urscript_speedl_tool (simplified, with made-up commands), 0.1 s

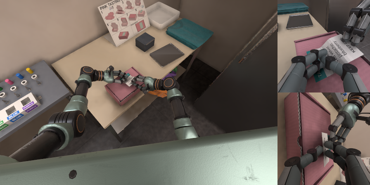R -26 642 431, -80 47 38, -33 -87 38, 2, tips 0 -10 145, 12 9 146, -12 10 147. L -85 659 482, 84 47 26, 28 2 -96, 0, tips 0 -1 142, 12 0 145, -12 5 141. Base. Camera 747, 0 87 49, 100 0 0

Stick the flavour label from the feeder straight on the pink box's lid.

right: speedl(in_tool([0.000, 0.000, 0.000, 0.00, 0.00, 0.00]), a=5)
right: rq_move(251)
right: set_thumb([0.000, 0.000, 0.000])
right: set_index([0.000, 0.000, 0.000])
right: set_middle([0.000, 0.000, 0.000])
left: speedl(in_tool([0.000, 0.000, 0.000, 0.00, 0.00, 0.00]), a=5)
left: rq_move(255)
left: set_thumb([0.000, 0.000, 0.000])
left: set_index([0.000, 0.000, 0.000])
left: set_middle([0.000, 0.000, 0.000])
set_base([0.000, 0.000, 0.00])
